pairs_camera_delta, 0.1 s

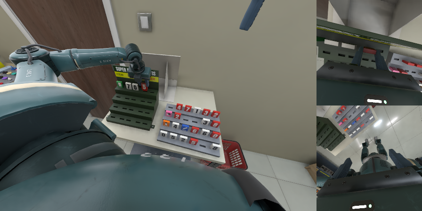R 158 -79 100, 0 68 73, 80 44 -41, 110. L -85 -127 624, 9 40 91, 97 17 -17, 35. Base. Head 37 47. Camera 559, 0 -68 -73

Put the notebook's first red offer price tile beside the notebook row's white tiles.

R: position x=+0 y=+0 z=+0 | L: position x=+0 y=+4 z=+3 rotation rx=+0.2 ry=+0.2 rz=-0.1 grip=-35 | base forward=+0 left=+0 turn_left=+0.0 | head pan=-0.1 tilt=-0.1
